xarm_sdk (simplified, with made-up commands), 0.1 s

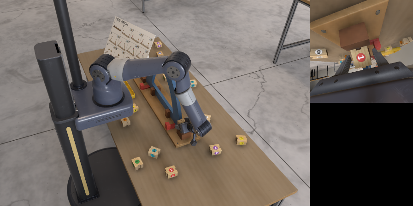R 406 -180 81, 0 76 -65, -100 -1 -1, 66. Base. Camera -152 -1073 1170, 30 68 -67, 92 -40 1
arm.set_servo_cartesian([406.0, -180.0, 80.8, -179.5, 49.6, -89.2])
arm.set_gripper_position(511)
base.move(0.0, 0.0, 0.0)

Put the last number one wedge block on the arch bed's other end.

arm.set_servo_cartesian([404.4, -197.9, 95.3, -181.6, 49.0, -92.3])
base.move(0.0, 0.1, 0.0)
